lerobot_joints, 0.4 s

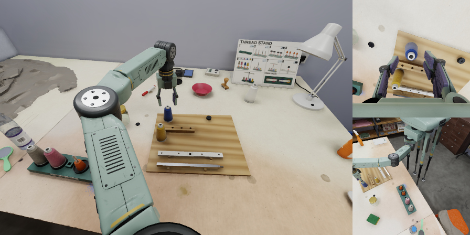R joints -27 102 92 64 79 93 -43, 865 -61 882, 1 0 -100, 10 -100 0, 62. Torso joints 611. Base. Camera 238 -12 1347, 73 -11 -67, -15 -99 0
{"j1.pos": -26.9, "j2.pos": 101.6, "j3.pos": 92.1, "j4.pos": 64.1, "j5.pos": 78.9, "j6.pos": 93.0, "j7.pos": -42.9, "grip.pos": 51, "t1.pos": 611.0, "forward.pos": 0.0, "left.pos": 0.0, "turn_left.pos": 0.0}

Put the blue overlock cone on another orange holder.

{"j1.pos": -27.0, "j2.pos": 98.4, "j3.pos": 94.2, "j4.pos": 65.1, "j5.pos": 80.7, "j6.pos": 90.0, "j7.pos": -43.4, "grip.pos": 41, "t1.pos": 611.1, "forward.pos": 0.0, "left.pos": 0.0, "turn_left.pos": 0.0}
